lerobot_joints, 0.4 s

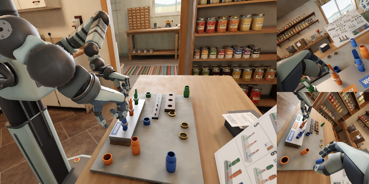R joints 134 46 47 79 43 -43 -95, 563 -270 219, -2 1 -100, 58 81 0, 31, tips 12 18 104, 20 61 105, 5 62 105, -9 34 55. L joints 124 16 58 125 53 44 23, 507 10 144, 33 -36 -87, -94 -9 -32, 0, tips 13 -35 104, 14 -45 105, 5 -37 55, -8 -35 49. Torso joints 728. Base. Camera 717 -565 460, -23 86 -45, 97 22 -8
{"right_j1.pos": 133.6, "right_j2.pos": 46.1, "right_j3.pos": 46.6, "right_j4.pos": 79.3, "right_j5.pos": 43.2, "right_j6.pos": -43.0, "right_j7.pos": -94.5, "right_grip.pos": 39, "right_thumb_x.pos": 12.2, "right_thumb_y.pos": 17.7, "right_thumb_z.pos": 104.2, "right_index_x.pos": 20.0, "right_index_y.pos": 61.3, "right_index_z.pos": 104.9, "right_middle_x.pos": 5.4, "right_middle_y.pos": 61.8, "right_middle_z.pos": 104.9, "right_ring_x.pos": -8.5, "right_ring_y.pos": 33.9, "right_ring_z.pos": 55.5, "left_j1.pos": 123.8, "left_j2.pos": 16.5, "left_j3.pos": 58.1, "left_j4.pos": 124.7, "left_j5.pos": 53.1, "left_j6.pos": 44.5, "left_j7.pos": 23.0, "left_grip.pos": 0, "left_thumb_x.pos": 12.7, "left_thumb_y.pos": -34.9, "left_thumb_z.pos": 104.4, "left_index_x.pos": 13.8, "left_index_y.pos": -44.5, "left_index_z.pos": 105.3, "left_middle_x.pos": 5.5, "left_middle_y.pos": -36.6, "left_middle_z.pos": 55.4, "left_ring_x.pos": -8.3, "left_ring_y.pos": -35.0, "left_ring_z.pos": 49.4, "t1.pos": 727.6, "forward.pos": 0.0, "left.pos": 0.0, "turn_left.pos": 0.0}

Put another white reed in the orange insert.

{"right_j1.pos": 133.6, "right_j2.pos": 46.0, "right_j3.pos": 46.7, "right_j4.pos": 79.3, "right_j5.pos": 43.2, "right_j6.pos": -43.0, "right_j7.pos": -94.4, "right_grip.pos": 39, "right_thumb_x.pos": 12.4, "right_thumb_y.pos": 17.5, "right_thumb_z.pos": 104.2, "right_index_x.pos": 20.0, "right_index_y.pos": 60.5, "right_index_z.pos": 104.9, "right_middle_x.pos": 5.4, "right_middle_y.pos": 61.8, "right_middle_z.pos": 104.8, "right_ring_x.pos": -8.5, "right_ring_y.pos": 33.9, "right_ring_z.pos": 55.6, "left_j1.pos": 125.2, "left_j2.pos": 9.1, "left_j3.pos": 59.0, "left_j4.pos": 121.9, "left_j5.pos": 62.0, "left_j6.pos": 40.4, "left_j7.pos": 30.1, "left_grip.pos": 1, "left_thumb_x.pos": 13.7, "left_thumb_y.pos": -40.9, "left_thumb_z.pos": 102.5, "left_index_x.pos": 14.8, "left_index_y.pos": -38.6, "left_index_z.pos": 103.2, "left_middle_x.pos": 5.4, "left_middle_y.pos": -36.6, "left_middle_z.pos": 55.3, "left_ring_x.pos": -8.3, "left_ring_y.pos": -35.1, "left_ring_z.pos": 49.3, "t1.pos": 727.5, "forward.pos": 0.1, "left.pos": -0.1, "turn_left.pos": 0.0}
